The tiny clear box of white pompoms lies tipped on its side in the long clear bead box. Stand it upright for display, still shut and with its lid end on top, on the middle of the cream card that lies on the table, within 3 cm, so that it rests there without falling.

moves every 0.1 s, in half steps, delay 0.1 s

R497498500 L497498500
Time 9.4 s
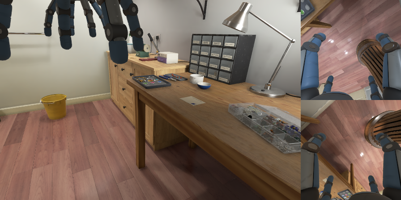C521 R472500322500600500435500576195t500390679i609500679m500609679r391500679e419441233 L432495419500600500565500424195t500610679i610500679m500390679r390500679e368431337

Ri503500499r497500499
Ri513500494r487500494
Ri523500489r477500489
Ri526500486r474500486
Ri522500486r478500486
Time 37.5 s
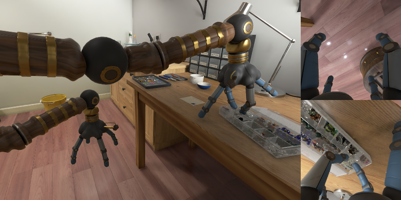C521 R582559393523597505481499598026t500478679i646500657m500523679r354500658e471510349 L432633419500600500565500424195t500610679i610500679m500390679r390500679e368570337

R500496497
R501496496t500499501
R502496494
R502498494
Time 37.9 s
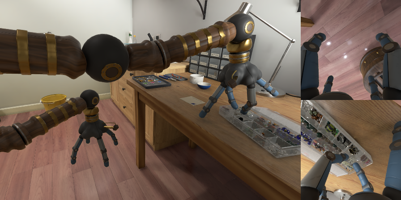C521 R583559393523597505481500598026t500477679i646500657m500523679r354500658e472508348 L432633419500600500565500424195t500610679i610500679m500390679r390500679e368570337

R501498493
R498496493t500500499
R495496493
hold
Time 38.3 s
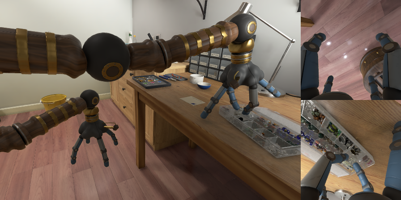C521 R584559392523597505481500598027t500477679i646500657m500524679r354500658e473508347 L432633419500600500565500424195t500610679i610500679m500390679r390500679e368570337

hold
Rm501498499
L497498500
Rt500499501m501497499
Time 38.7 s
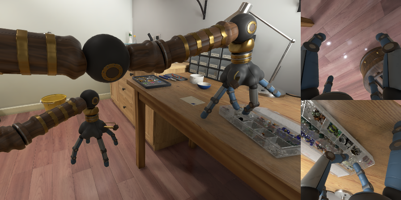C521 R584559391523597505481499598027t500478678i646500657m500524679r354500658e472508347 L432633419500600500565500424195t500610679i610500679m500390679r390500679e368570337

hold
hold
Rt500499501m501496498
hold
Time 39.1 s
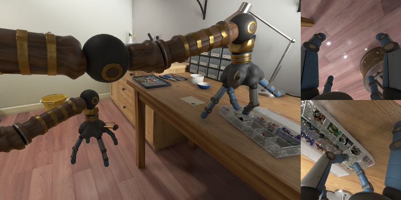C521 R584559391523597505481499598027t500478679i646500657m500524680r354500658e472508347 L432633419500600500565500424195t500610679i610500679m500390679r390500679e368570337

hold
hold
Rm500496498
hold
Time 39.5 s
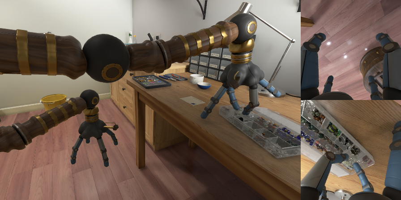C521 R584559391523597505481499598027t500477679i646500657m500524679r354500658e472508347 L432633419500600500565500424195t500610679i610500679m500390679r390500679e368570337

hold
Rm500496498
hold
Rm500495498
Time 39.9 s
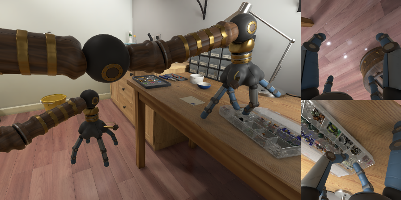C521 R584559391523597505481499598027t500477679i646500657m500523679r354500658e472509347 L432633419500600500565500424195t500610679i610500679m500390679r390500679e368570337

hold
hold
hold
hold
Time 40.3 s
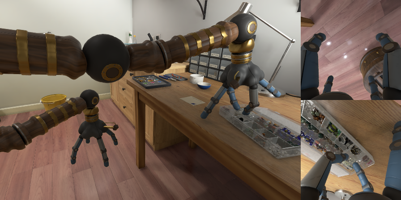C521 R584559391523597505481499598025t500477679i646500657m500522678r354500658e472509347 L432633419500600500565500424195t500610679i610500679m500390679r390500679e368570337

hold
hold
Rm500497499
hold
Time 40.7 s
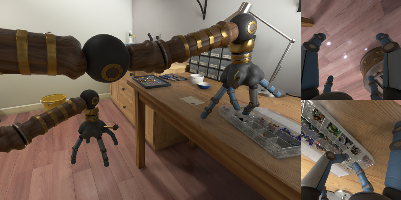C521 R584559391523597505481499598025t500477679i646500657m500522678r354500658e472509347 L432633419500600500565500424195t500610679i610500679m500390679r390500679e368570337

hold
Rm500498499
hold
hold
